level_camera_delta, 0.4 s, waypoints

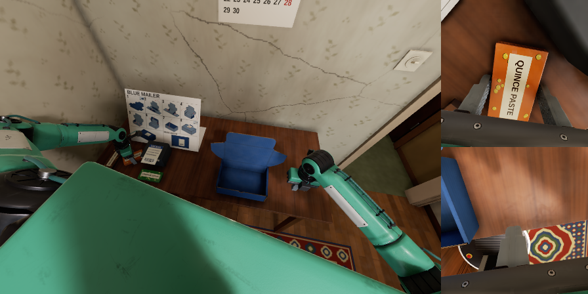R 318 689 277, 1 100 0, 98 -1 -20, 0. L -485 819 505, 0 100 0, 47 0 -88, 64. Base. Head 22 55. Camera 831, 0 82 58, 100 -1 0

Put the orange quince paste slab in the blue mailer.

R500500500 L500503501501500501493 B500500500
